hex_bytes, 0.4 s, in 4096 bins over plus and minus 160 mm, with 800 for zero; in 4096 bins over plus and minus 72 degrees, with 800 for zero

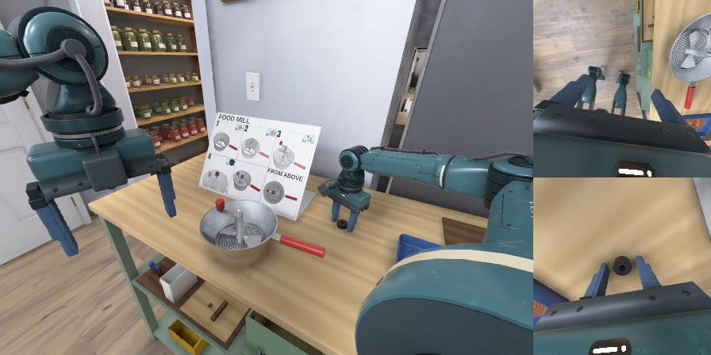R 229 438 538, 1 100 0, -55 0 83, 48. L -194 202 244, 0 100 0, 78 0 63, 110. Base. Camera 452, 0 47 88, 100 0 0

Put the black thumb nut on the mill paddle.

7FF80180A800800800D25800800800800800800000800800800
